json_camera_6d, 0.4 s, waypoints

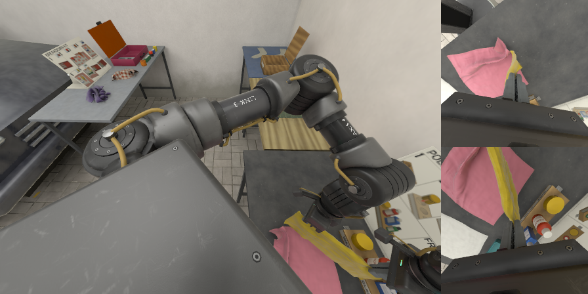R 441 352 417, 0 62 78, 69 -57 45, 3. L 296 245 504, 0 63 77, 69 -56 46, 2. Base. Camera 710, 0 -63 -78
{"right": {"position": [0.441, 0.352, 0.417], "rotation": [-0.726, -0.538, 0.428, 0.688, -0.566, 0.455], "gripper": 0.003}, "left": {"position": [0.296, 0.245, 0.504], "rotation": [-0.724, -0.532, 0.439, 0.690, -0.562, 0.457], "gripper": 0.002}, "base": [0.000, 0.000, 0.000]}

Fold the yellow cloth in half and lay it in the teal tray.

{"right": {"position": [0.441, 0.352, 0.417], "rotation": [-0.726, -0.537, 0.429, 0.687, -0.566, 0.455], "gripper": 0.000}, "left": {"position": [0.297, 0.245, 0.504], "rotation": [-0.724, -0.532, 0.438, 0.689, -0.562, 0.457], "gripper": 0.004}, "base": [-0.038, 0.002, -0.117]}
